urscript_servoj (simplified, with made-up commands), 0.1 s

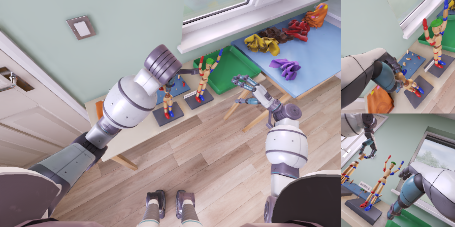R joints 9 21 21 89 116 -70 -88, 591 -353 897, 56 66 -50, 33 38 87, 119, tips 21 -14 152, 30 130 154, 6 130 154. L joints 39 17 -41 128 3 -113 51, 546 19 999, -1 0 -100, -99 -15 1, 23, tips 22 -35 153, 34 -79 154, 9 -78 154. Torso joints 546. Base. Camera 123 0 1506, 47 0 -88, 1 -100 0
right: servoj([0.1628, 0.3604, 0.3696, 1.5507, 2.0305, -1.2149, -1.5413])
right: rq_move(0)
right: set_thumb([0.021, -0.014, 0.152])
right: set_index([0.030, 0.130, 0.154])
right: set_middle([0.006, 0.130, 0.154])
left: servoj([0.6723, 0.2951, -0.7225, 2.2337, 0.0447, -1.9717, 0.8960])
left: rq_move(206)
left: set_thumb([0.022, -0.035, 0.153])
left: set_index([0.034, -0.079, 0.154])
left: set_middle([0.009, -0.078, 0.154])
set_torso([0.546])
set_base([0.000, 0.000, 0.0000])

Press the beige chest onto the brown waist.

right: servoj([0.1629, 0.3602, 0.3688, 1.5499, 2.0298, -1.2145, -1.5415])
right: set_middle([0.006, 0.130, 0.155])
left: servoj([0.7139, 0.3182, -0.7826, 2.2224, 0.0621, -2.0067, 0.9961])
left: rq_move(239)
left: set_thumb([0.023, -0.049, 0.149])
left: set_index([0.033, -0.072, 0.152])
left: set_middle([0.008, -0.070, 0.151])
